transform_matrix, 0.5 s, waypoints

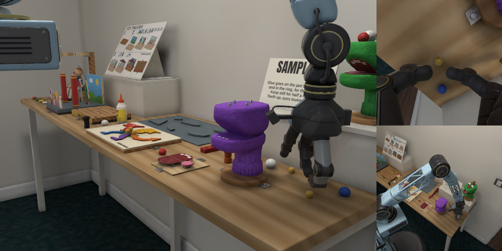R 656 -185 39, 2 5 -100, 38 92 6, 21, tips 0 -23 158, 30 124 157, 0 21 160, -30 125 157. Camera 186 -746 313, 32 92 -22, 94 -33 -1
matrix: -0.924 0.383 0.019 0.656 0.383 0.922 0.054 -0.185 0.003 0.057 -0.998 0.039; gripper: 0.021; thumb: 0.000 -0.023 0.158; index: 0.030 0.124 0.157; middle: 0.000 0.021 0.160; ring: -0.030 0.125 0.157

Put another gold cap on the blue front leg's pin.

matrix: -0.924 0.383 0.019 0.658 0.383 0.922 0.054 -0.184 0.003 0.058 -0.998 0.011; middle: 0.000 0.020 0.160; ring: -0.030 0.124 0.157
